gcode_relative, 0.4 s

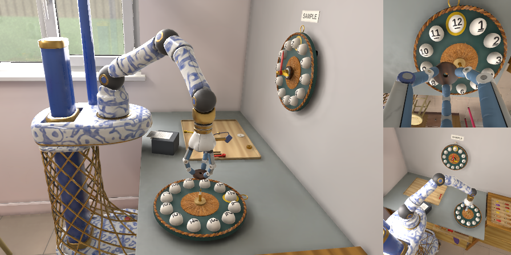R 404 -438 140, 0 0 -100, -43 -90 0, 38, tips 0 -27 146, 21 14 146, -26 12 146. Base. Camera 258 -1304 660, 11 92 -38, 99 -11 3

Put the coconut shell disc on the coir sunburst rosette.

G91 G1 X-6.1 Y-38.5 Z2.2 A0.0 B0.0 C0.0 S23.8
